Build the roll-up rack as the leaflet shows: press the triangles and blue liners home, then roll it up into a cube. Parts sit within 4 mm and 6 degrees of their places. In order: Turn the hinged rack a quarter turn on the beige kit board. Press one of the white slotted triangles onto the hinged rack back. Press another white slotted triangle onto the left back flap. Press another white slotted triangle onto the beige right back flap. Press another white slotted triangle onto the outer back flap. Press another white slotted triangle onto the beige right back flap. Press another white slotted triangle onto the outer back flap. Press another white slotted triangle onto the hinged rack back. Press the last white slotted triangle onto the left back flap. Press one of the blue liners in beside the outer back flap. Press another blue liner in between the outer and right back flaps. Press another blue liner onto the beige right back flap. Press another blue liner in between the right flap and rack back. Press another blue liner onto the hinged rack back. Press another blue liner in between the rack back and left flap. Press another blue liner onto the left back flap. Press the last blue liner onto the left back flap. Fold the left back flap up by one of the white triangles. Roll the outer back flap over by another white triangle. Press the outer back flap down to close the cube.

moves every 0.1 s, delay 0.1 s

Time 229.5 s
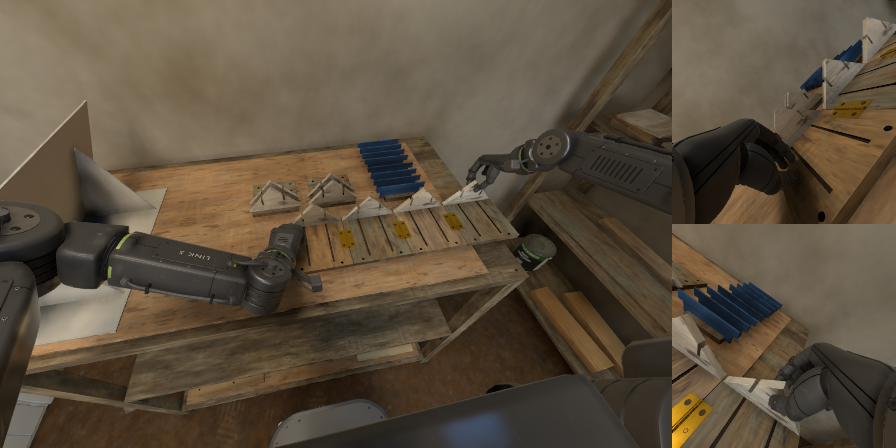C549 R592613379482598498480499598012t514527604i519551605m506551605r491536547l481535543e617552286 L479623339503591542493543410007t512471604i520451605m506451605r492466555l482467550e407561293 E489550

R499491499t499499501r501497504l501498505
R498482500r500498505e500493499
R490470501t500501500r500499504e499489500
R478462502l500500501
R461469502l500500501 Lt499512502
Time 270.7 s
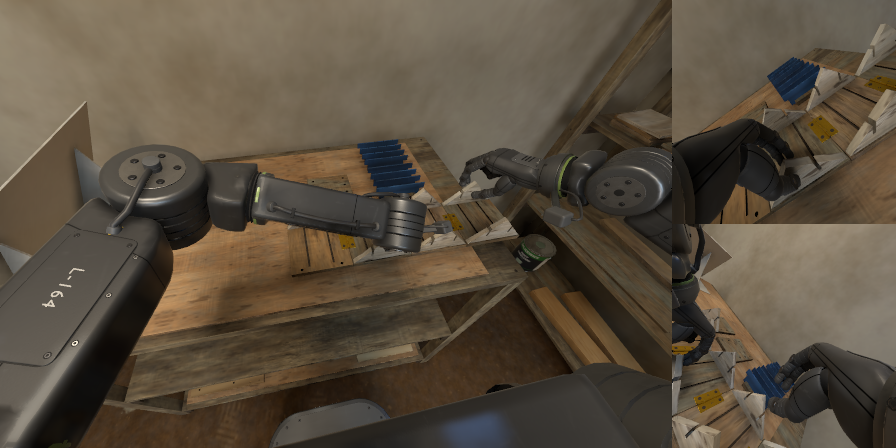C549 R566583343476591534447458574017t513525604i520554605m506554605r492534555l482533550e627564249 L527612334515599501521498402018t513477604i520447605m505447605r492466551l482467546e451552305 E489550

L478462511t500499500
L461468520r500500502e464472496
L449482526l500500501e459469493
L440492531500501499500e456470490
L438496533l501501501e455481489
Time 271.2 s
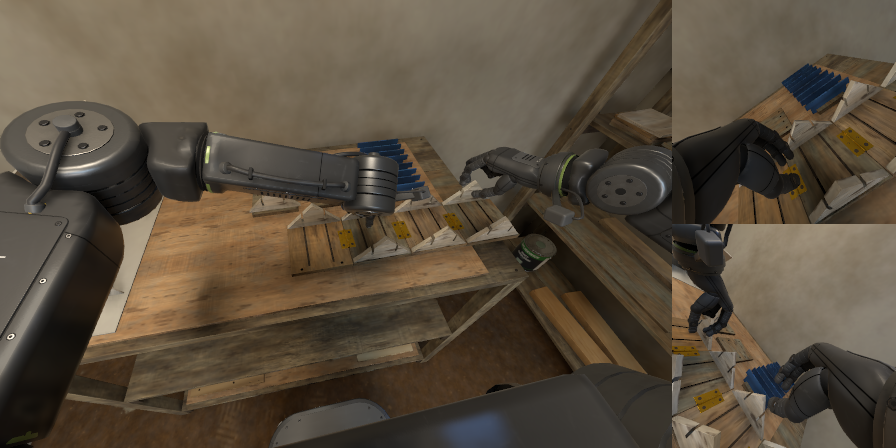C549 R566582344476591534447458574017t513525604i520554605m506554605r492534555l482533550e627563249 L514601342515599502521498402017t513476605i520447605m505446605r492466555l482467549e442540304 E489550

L437498533e453492488
L437498533501501500500e454502488
L437499533501501500500e457509488
L437499533
L437499533501501499500
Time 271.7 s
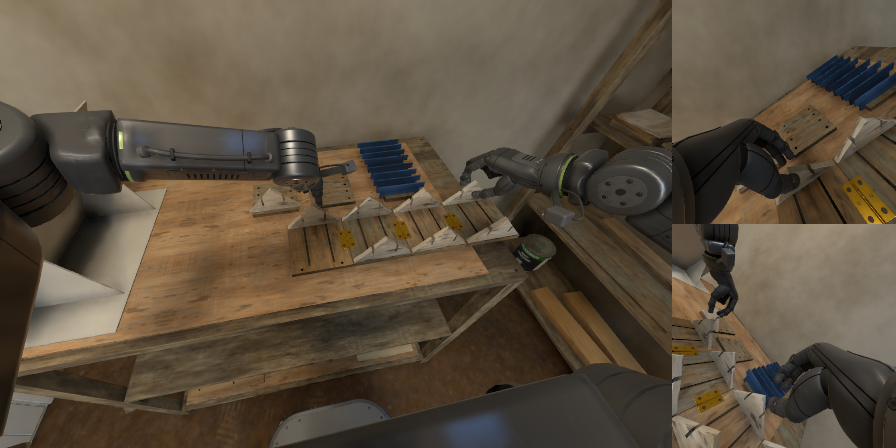C549 R566582343476591534447458574017t513525604i520554605m506554605r492534555l482533550e627563249 L489600357516599501519498402017t513476605i520447605m505446605r492466556l483468550e422536299 E489550

L437499533
L439502532
L443505529501500500500e480509490
L457511521501500500500e487510494
L473514513e494510498
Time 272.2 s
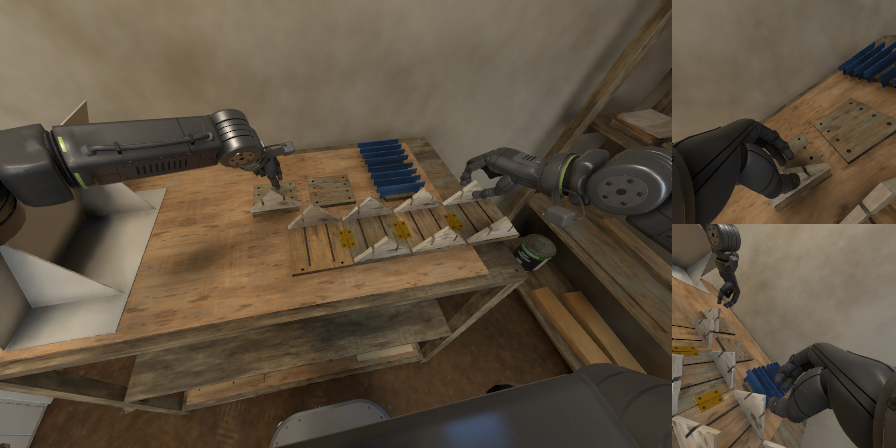C549 R566582343476591534447458574017t513525604i520554605m506554605r492534555l482533550e627563249 L464601370517599502518499402017t513476605i520447605m505446605r492466556l483468550e409541294 E489550

L487512506e498508500
Le500503500
hold
hold
hold
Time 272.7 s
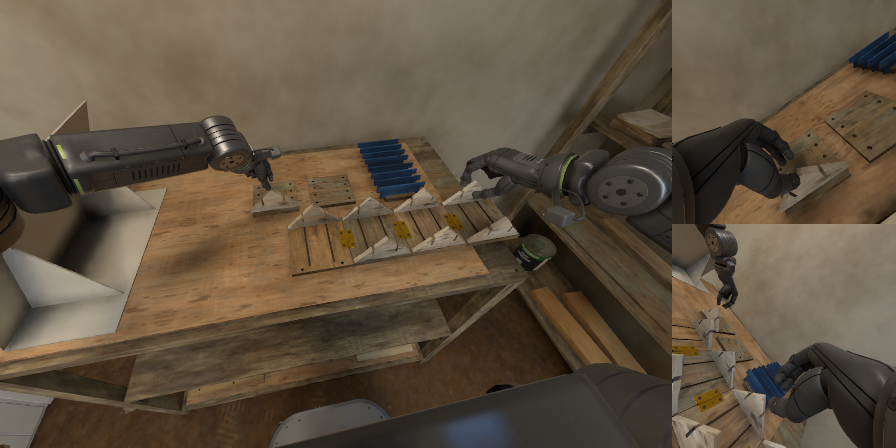C549 R566582343476591534447458574017t513525604i520554605m506554605r492534555l482533550e627563249 L459604373517599502518499402017t513476605i520447605m505446605r492466556l483468550e407543293 E489550

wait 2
L500507498
L501514498501501499500
L501520498
L500520498
L499514498
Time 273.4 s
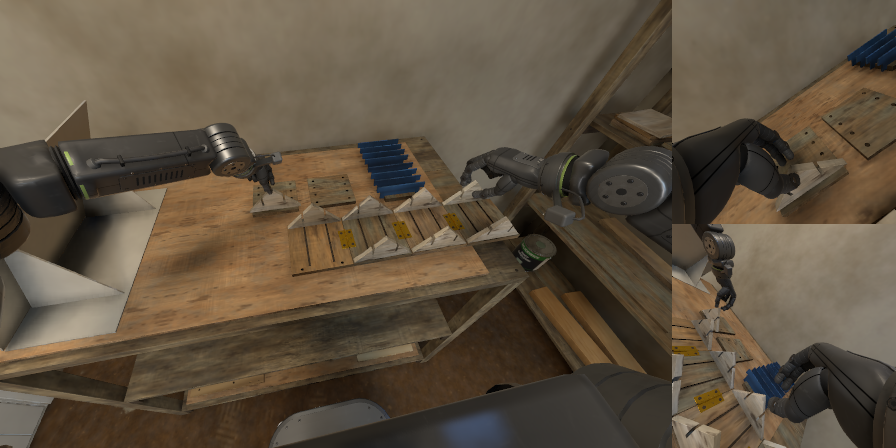C549 R566582343476591534447458574017t513525604i520554605m506554605r492534555l482533550e627564249 L460608373517598503518500402017t513476605i520447605m505446605r492466556l483468550e407545293 E489550

hold
L499502499
Lt500497500i500501501m500503500
Lt500495500i500503501m500505500
Lt500495500i500504500m500505500
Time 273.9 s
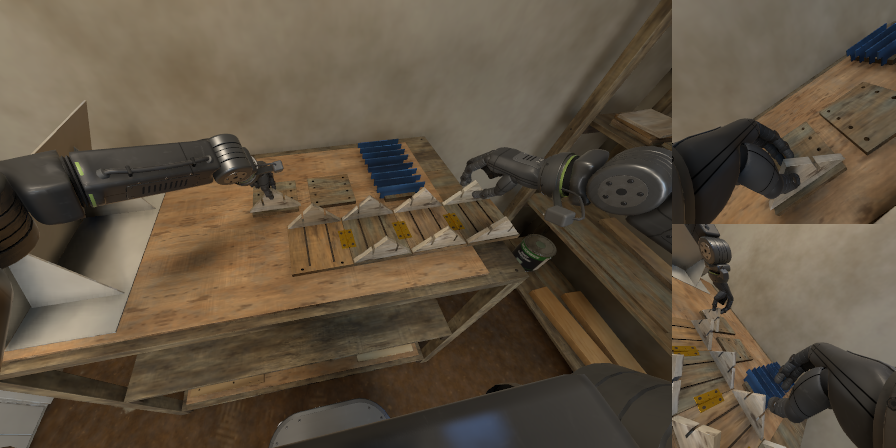C549 R566582343476591534447458574017t513525604i520554605m506554605r492534555l482533550e627564249 L460612373518598503517500402016t513475605i520447605m505446605r492466556l483468550e407547294 E489550

Lt500495500i500507500m500505500
Lt500499500i500506500
Lt500498499i500502499m500501499
Lt500493497i499502498m500503498r500500499
Lt501487496i499503498m499504498r500500498l500500498
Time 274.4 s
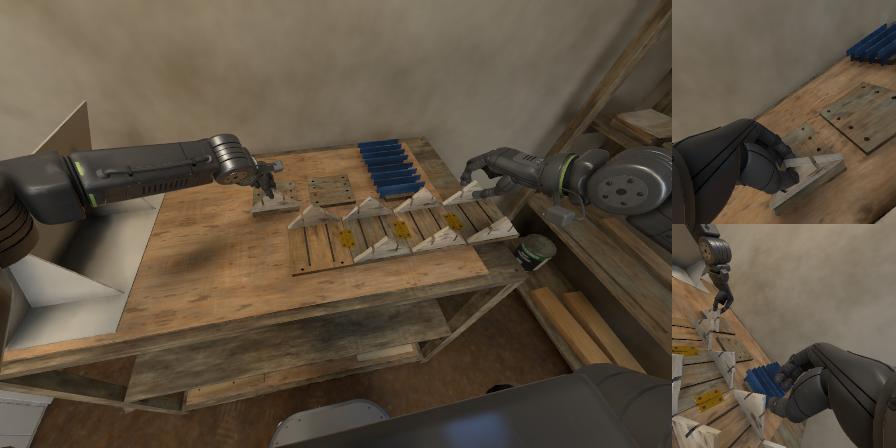C549 R566582343476591534447458574017t513525604i520554605m506554605r492534555l482533550e627564249 L460612373518598503517500402008t513473605i521452606m506452606r492466556l483468550e407547294 E489550

L500498498t501486495i499505498m499506497r500500497
L500491498t501487496
L499480498t501488496r500500498l501500498
L499464499r500500498
L500451497i498506498r500500498l501500498e499474496
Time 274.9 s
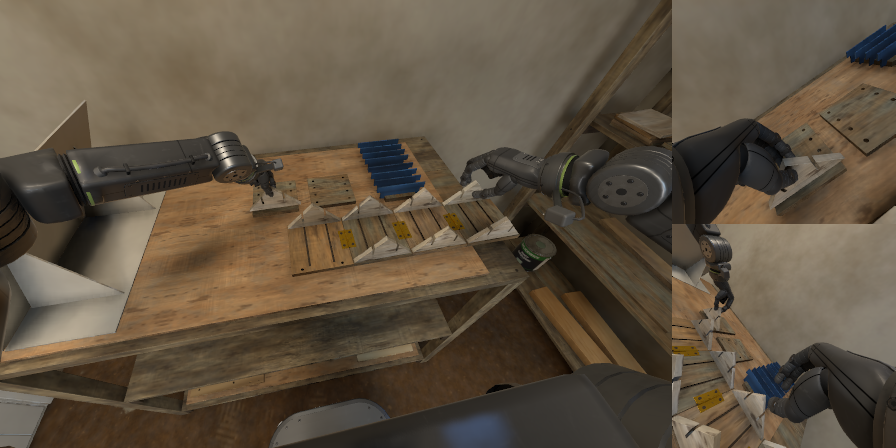C549 R566582343476591534447458574017t513525604i520554605m506554605r492534555l482533550e627564249 L460610373518598503517500402006t513470604i520451605m505451605r492467553l482468548e407546293 E489550

L507449488
L516454476r500500498l500500498
L526469463
L533484453
L537495447r500499498l500499499e503486498
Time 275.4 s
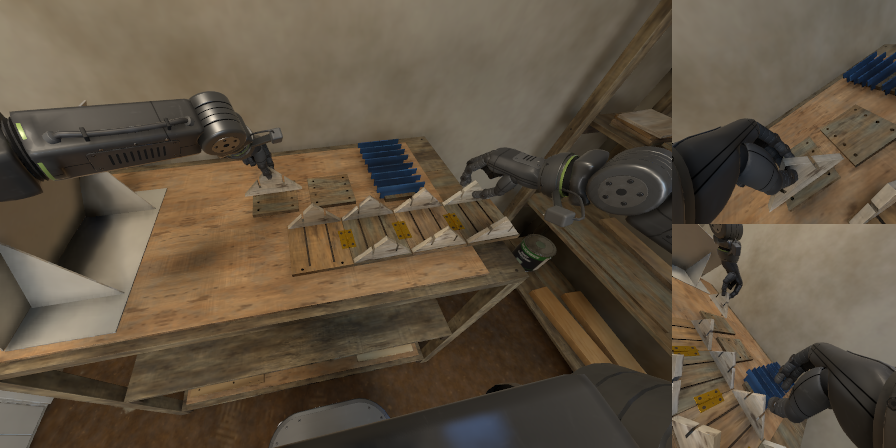C549 R566582343476591534447458574017t513525604i520554605m506554605r492534555l482533550e627564249 L464592367518598503517500402006t513470604i519451605m505452605r492467550l483467545e405536290 E489550

L539498444500499500500
L539500443
L539500443e516488506
L540500443r499499499l500499499e524477506
L538502446e533466505
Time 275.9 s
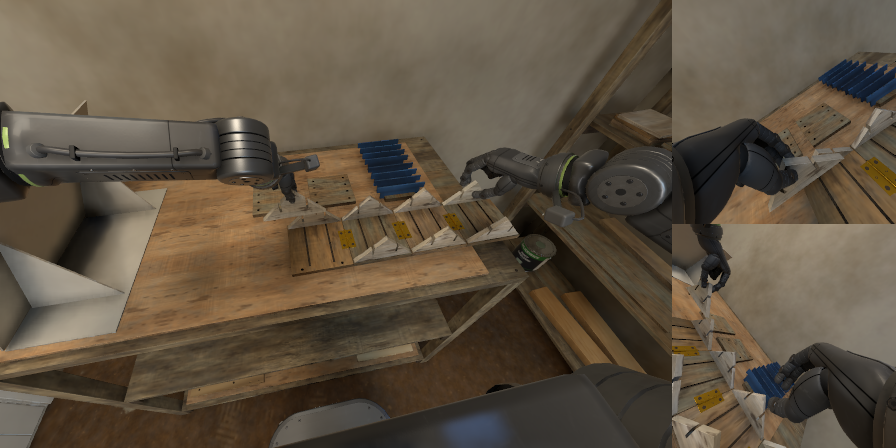C549 R566582344476591534447458574017t513525604i520554605m506554605r492534555l482533550e627563249 L480590345517598504519501402006t513470604i519451605m505452605r492466548l482467544e408531291 E489550

L531512455e532475507
L522523467e526493510
L511530481499500500500e517510512
L504532491e511516511
L500529497
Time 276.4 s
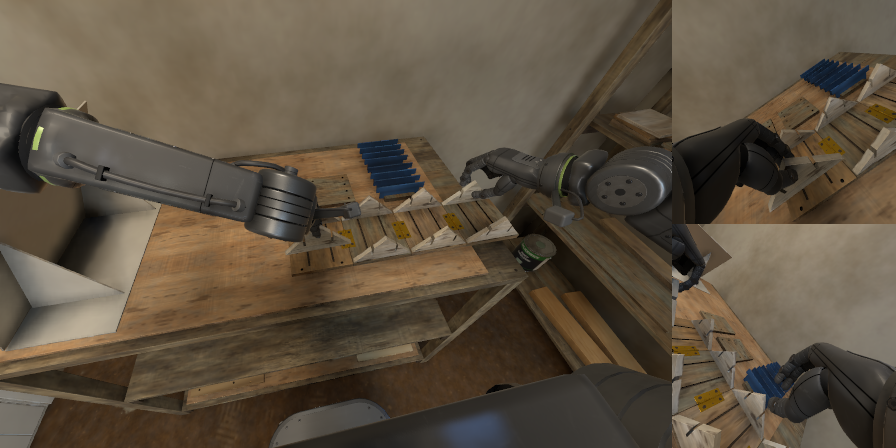C549 R566582344476591534447458574017t513525604i520554605m506554605r492534555l482533550e627563249 L492596328517598504519501402006t513470604i519451605m505452605r491465548l482466543e419524294 E489550

L500525498
L500516498
hold
hold
hold
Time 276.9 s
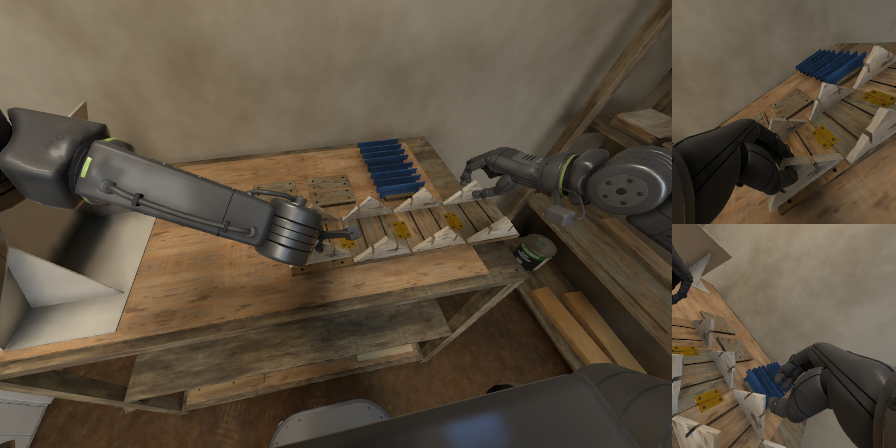C549 R566582344476591534447458574017t513525604i520554605m506554605r492534555l482533550e627563249 L493605327517598503518500402006t513470604i519451605m505452605r491465548l482466543e421530297 E489550

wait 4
L499499499
hold
hold
L500503499501502499500
L500507499502503499500
L500509499502503499500
L500508498
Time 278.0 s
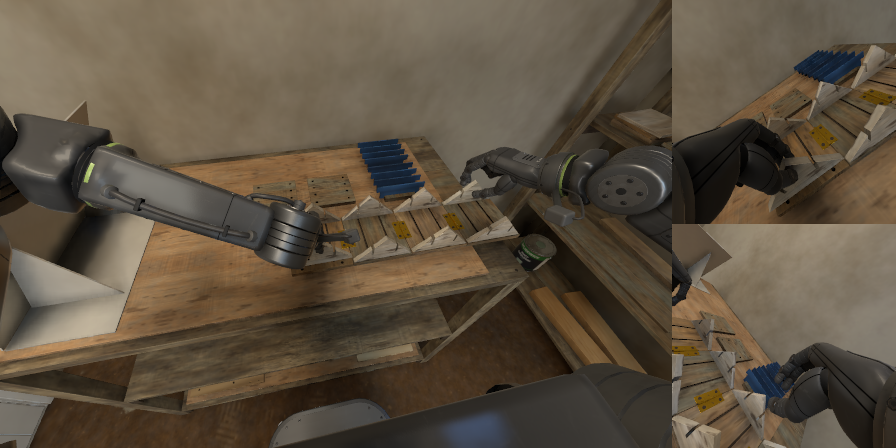C549 R566582344476591534447458574017t513525604i520554605m506554605r492534555l482533550e627563249 L493607327518598504516501401006t513470604i519451605m505452605r491465548l482466543e421531297 E489550

L499507498
L499506498
L499506499
L499505499t500489497m500505498r500499499l500499500
L499505499
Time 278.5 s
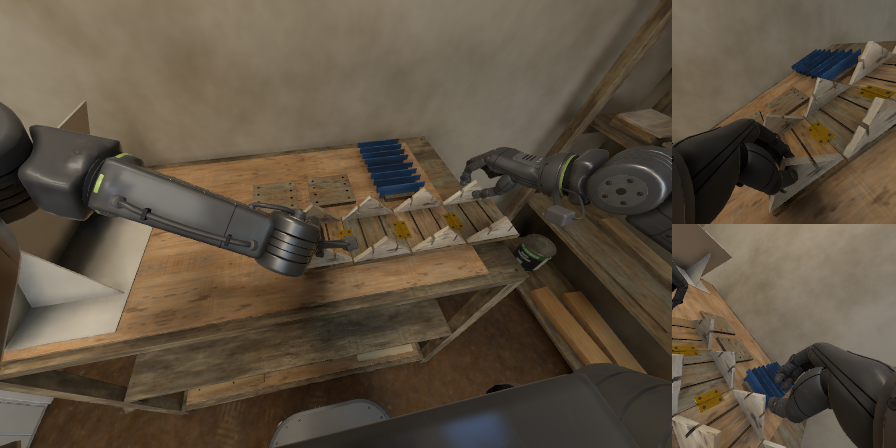C549 R566582344476591534447458574017t513525604i520554605m506554605r492534555l482533550e627563249 L493610327518598505515502401006t513470604i519451605m505451605r491465547l482466543e420533298 E489550

L500505499
hold
L499502499
hold
hold
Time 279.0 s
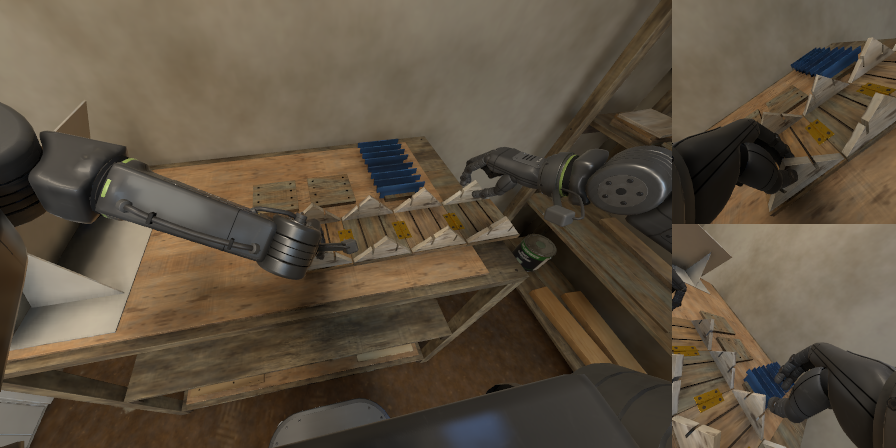C549 R566582344476591534447458574017t513525604i520554605m506554605r492534555l482533550e627563249 L493612327518598505515502401007t512470604i519451605m505451605r491464547l482465543e421535298 E489550

hold
hold
Lt502477490i498512495m499511495r500500501l500501501
L500503499t505462477i497521490m499519489
L499507499t508455466i495526486m498524485e503503502
L498510498i496526485e502504502
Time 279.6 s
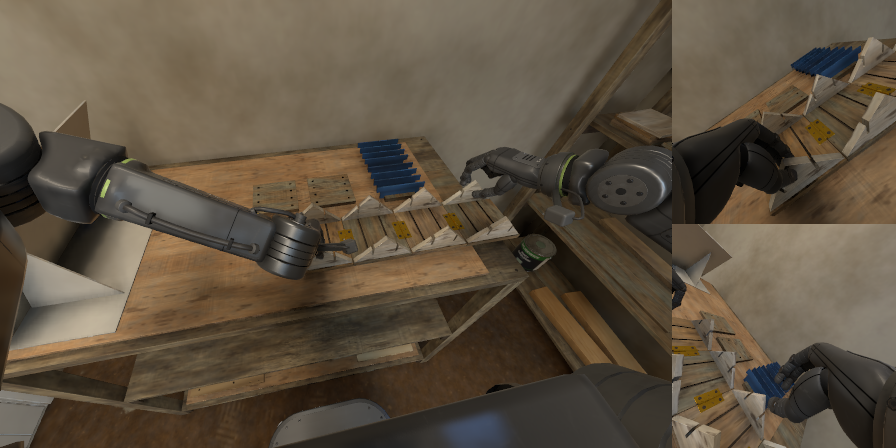C549 R566582344476591534447458574017t513525604i520554605m506554605r492534555l482533550e627563249 L493612327518598505515502401005t512469604i519452605m504452605r492464548l482465544e421535298 E489550

L498512498m499524484r500500499l500499499
L500512499
L501511500t508457465
L500511501
L499511501
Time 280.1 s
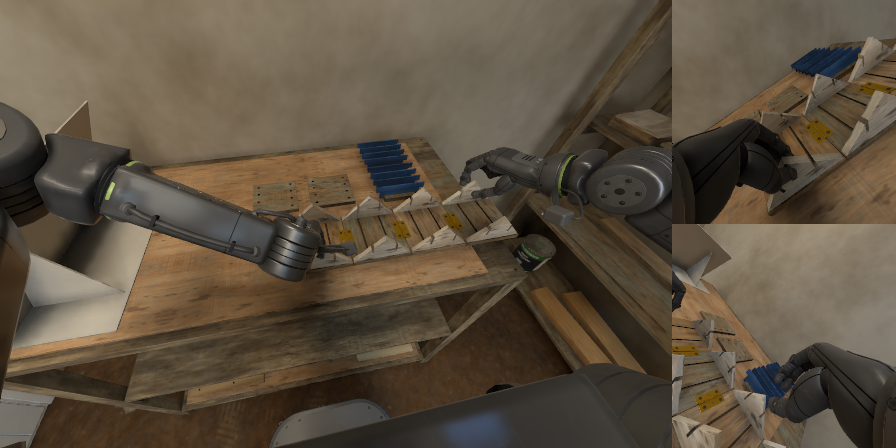C549 R566582344476591534447458574017t513525604i520554605m506554605r492534555l482533550e627563250 L493613328519598506515503401004t513469604i520452605m505452604r492464547l481465543e421536299 E489550

hold
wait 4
Rt500499500i500502501
Rt499492502i500510503m500506502r500499505l500500501
Rt499479502i500521503m499518503r499501521l501498512
Rt500471500i498529499m498527502r497523543l499508532
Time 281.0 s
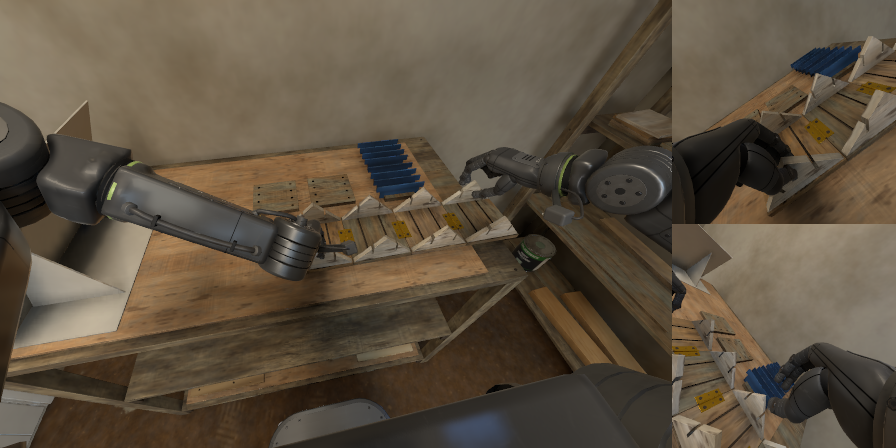C549 R566582344476591534447458574021t513523605i520557606m506555605r492533556l482533550e627563250 L493613329519598506515503401004t513469603i519453605m505453604r492464547l481465543e421536300 E489550

Rt501473497i498524496m498528499r496546541l495535539
Rm499520497r498554524l493556523
Rr500532506l493546505
Rt500497499r501515499l499523495
Rr501507499l500508496
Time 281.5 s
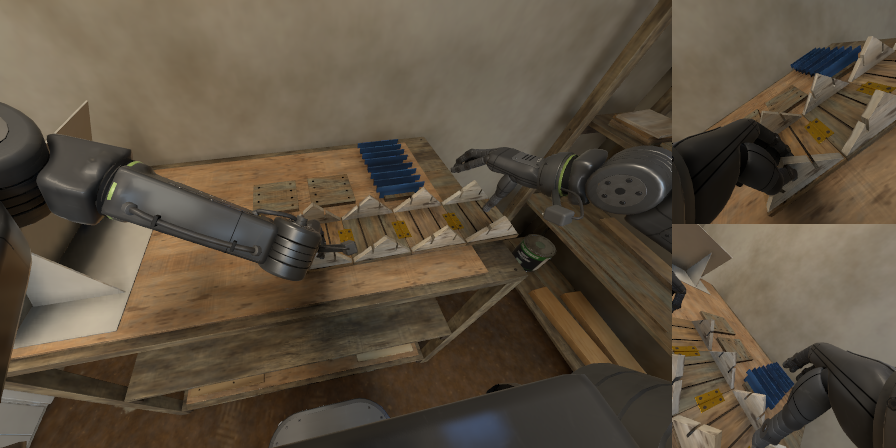C549 R566582344476591534447458574081t513491604i518585606m504589605r489583603l476580590e627563250 L493613329519598505515503401004t513469603i519453605m505453604r492464547l481465543e421536300 E489550

hold
hold
L498505500
L498501500t505462477i497519491m499518490
L499500500t501486495i499507497m500507497
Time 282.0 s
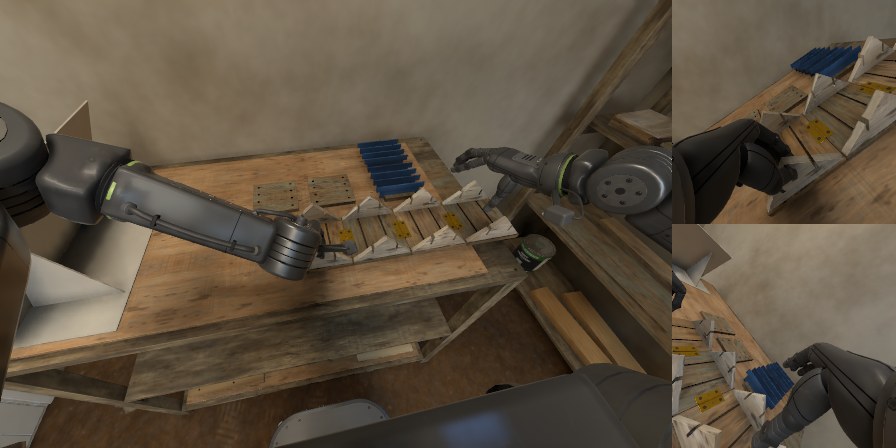C549 R566582344476591534447458574081t513490603i518585605m504590605r490590602l476588586e627563250 L493613328519598505515502401004t513469604i519453605m505453604r492464547l481465543e421536299 E489550

Lt500501500i501500500m500499500
Li501499500
Lt500500499i500498500m500498500
Lt500500499i500497500m500498500
Lt500502499i500495500m500496500
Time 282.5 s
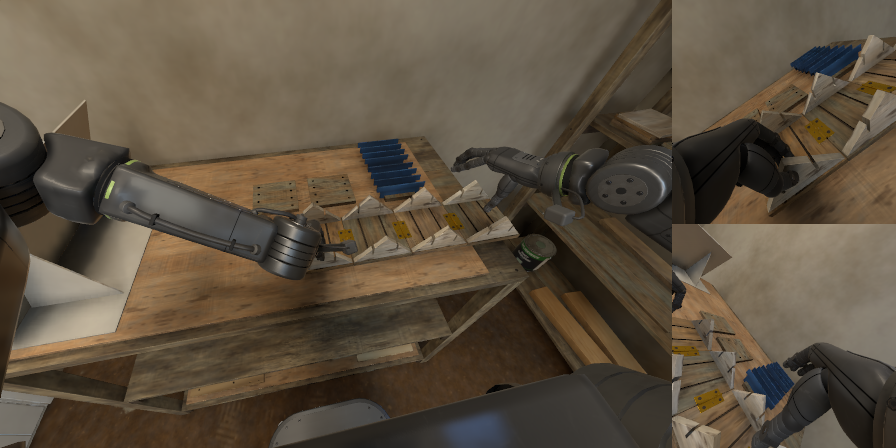C549 R566582344476591534447458574081t513490603i518585605m504590605r490590602l476588586e627563249 L493613328518598504515502401009t513473604i520451605m505451604r492464547l481465543e421535298 E489550

Lt500503499i500497500
Rt500507501i500499500m500497500r500497500l500498501 L499498499i500499500m500499500
Rt500513501i500494500m500491500r500492500l500494503 L499491499t500502500r500500501l500500501
R499499499t500516501i500491500m500487500r500488500l501492504 L499481499t500500501i500499500m500499501r500503503l501502504
Rt500513500m500487500r500488500 L499465499500502500500m500498501r500501505l500501503e493474490
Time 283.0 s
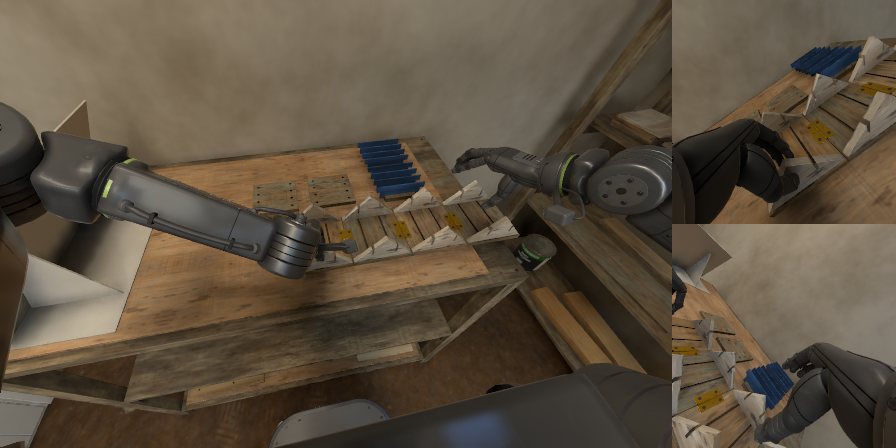C549 R566582344476591534447458574071t513499604i518581606m504584605r490584602l476584588e627563249 L493612328518598505515502401015t513476603i520448605m505448604r492465547l481465543e421535298 E489550

Rt500513500i500492499m500488500r500488500l501494503 L499453499500505500500r500501503l501502504e490467485
Rt500514500i500490499m500488500r500488500l500492502 L499452499501512500500t500500501r500500502l500500502e485469482
Rt500515500i500489500m500488500r500488500l500490502 L499459498500518500500r500500502e481475481
Rt500512500i500488500m500488500r500488500l500488501 L499467499500521500500l500500501
R499499499t500509500i500488500m500488500r500488500l500492499 L499472500500521499500r500500502l500500501
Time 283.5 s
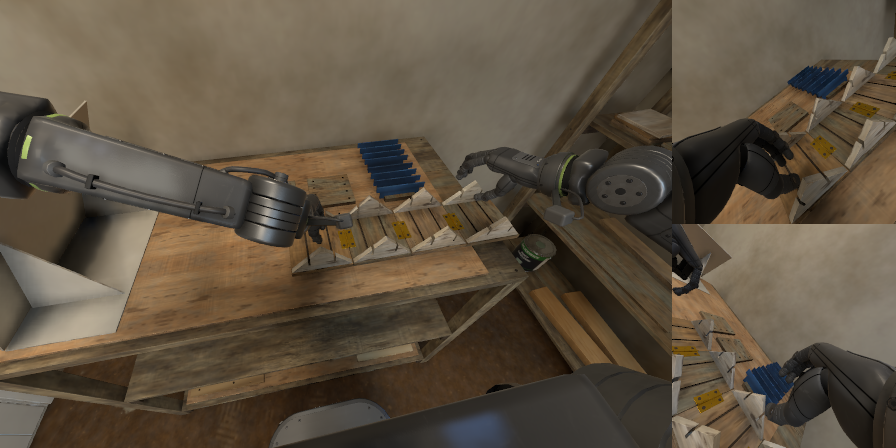C549 R566582344476591534447458574033t513520605i518566605m504565605r490565602l478570593e627563249 L493595328518598502501502400017t513476605i520446605m505447605r492466552l481466548e416524293 E489550

Rt500502500i500489500m500490500r500490500 L499479500500517499500r500500502
Rt500502500i500495500m500495500r500495500l499495499 L499485499501512499500l501500501
Rt500499500i500499500m499500500r500497500l499491500 L499492499501507500500r500500502
Rt501513496i500494498m500497499l500492500
Rt500501500i500498500m500498500l500499500 Ll500500501
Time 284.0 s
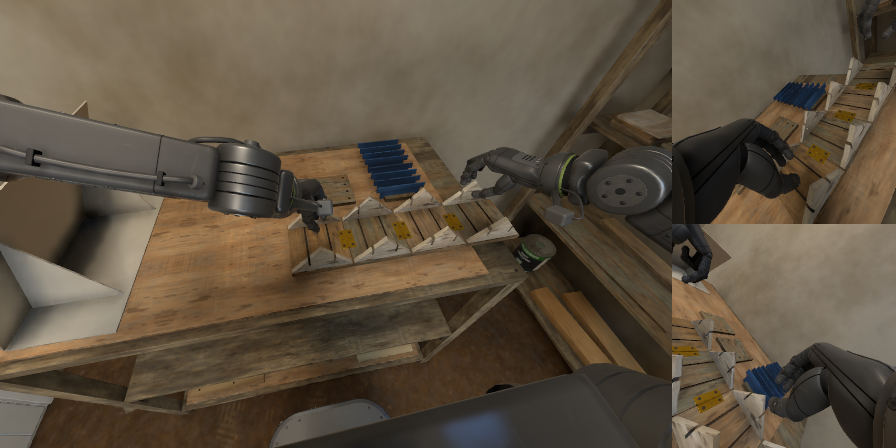C549 R566582344476591534447458574017t513525605i518555605m503555605r490554602l476558592e627563249 L493588328519598499481502402017t513476605i520446605m505447605r492466555l482466549e410521287 E489550

Rt501510497i500494499m500497499l500498500 Ll500501501
Rt499495502i500501501m500500501l500499500
hold
hold
hold
R499499498t500499500
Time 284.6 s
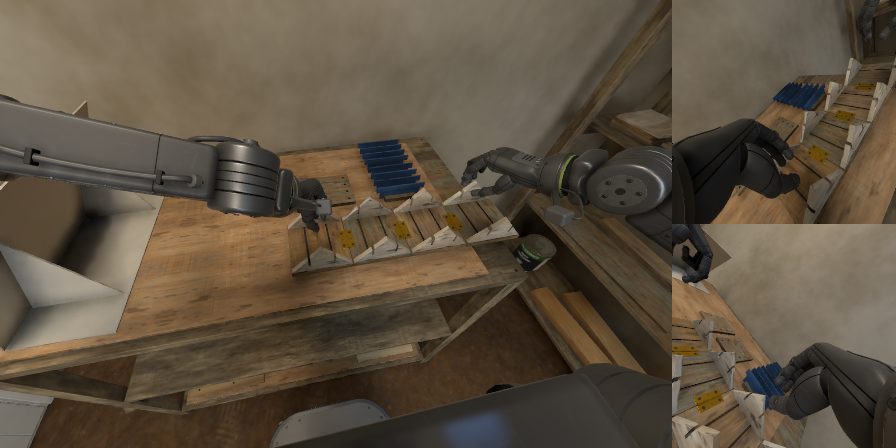C549 R566582344476591534447458574014t512526605i518552605m504553606r490553602l477555592e627563249 L493588328519598499481503402017t513476605i520446605m505447605r492466556l482467550e410520287 E489550

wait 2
Lt500501500i500498501
Lt499508502i499489503m500505497
Lt499520501i497477502m499515481
Lt500529499i495471499m500517467
Lt501527497i495476496m500510464
Li496486496m501503479
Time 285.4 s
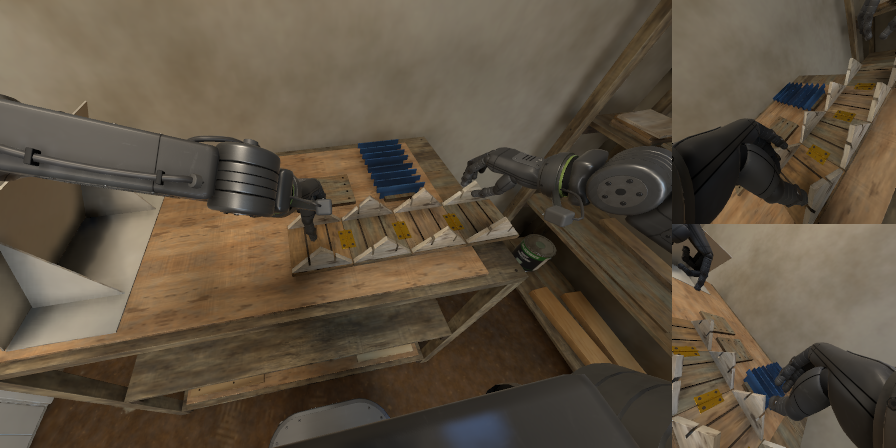C549 R566582344476591534447458574014t512526605i518552605m504553606r490553602l477555592e627563249 L493588328519598499481503402044t512498606i516420607m504463579r492466556l482467550e410521287 E489550

Lm501501492
Lm500500496
hold
Lm500499498
B499499503
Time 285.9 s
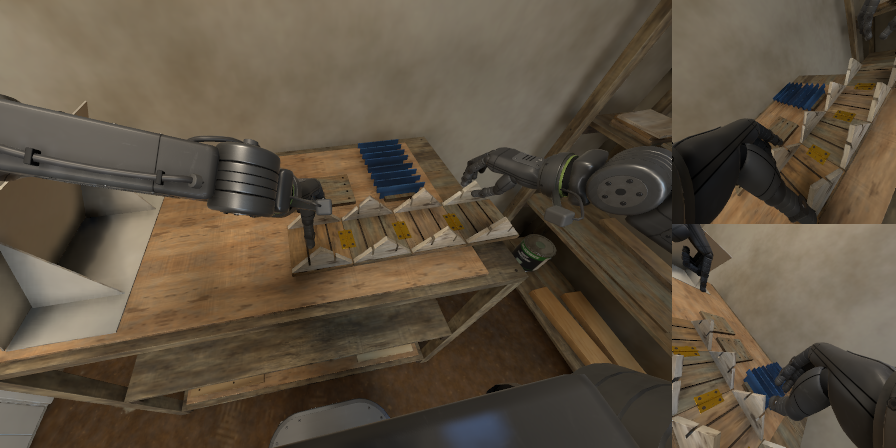C549 R566582344476591534447458574014t512526605i518552605m504553606r490553602l477555592e627563249 L493588328519598499481503402059t513510603i513414605m505464563r492466556l482467550e410521287 E489550

B498494510
R500500498 L500499498 B495488521
B493482533
R502500498 B490476544
B488470553
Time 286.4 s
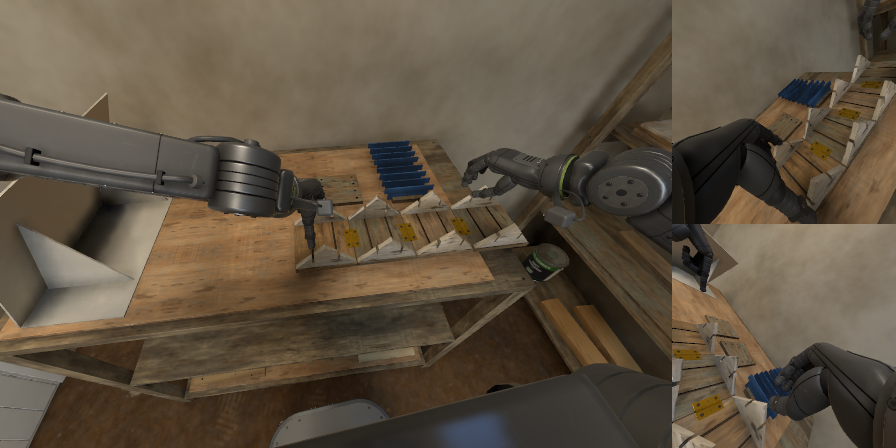C549 R566582343476591534447458574014t512526605i518552605m504553606r490553602l477555592e627564247 L493588328519598499481503402059t513511603i513414605m505464563r492466556l482467550e410520289 E489550

B487466560
B486463567
B485460573
B485457577
B485456578
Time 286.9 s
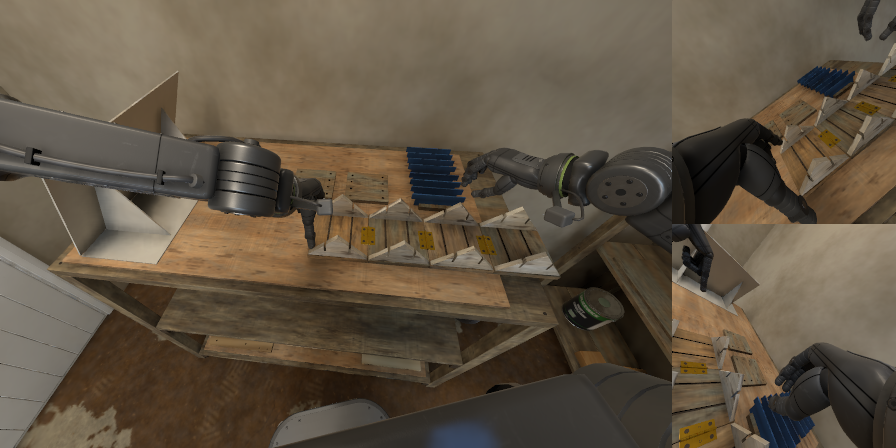C549 R566582344476591534447458574014t512526605i518552605m504553606r490553602l477555592e626563246 L493588328519598499481503402059t513511603i513414605m505464563r492466556l482467550e410520291 E489550

B484456578
B484457577
B485459574
B487462568
B488466562
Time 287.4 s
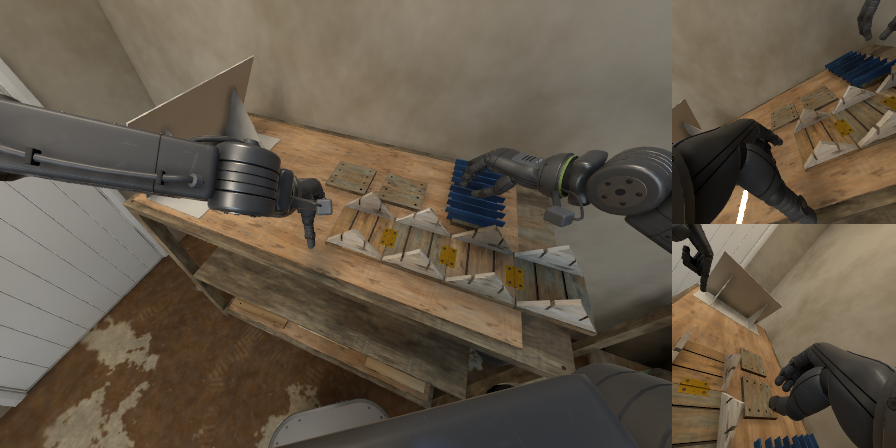C549 R566582344476591534447458574014t512526605i518552605m504553606r490553602l477555592e625563247 L493588328519598499481503402059t513511603i513414605m505464563r492466556l482467550e409521291 E489550

B489470554
B490475545
B492480535
B494487525
B497493513
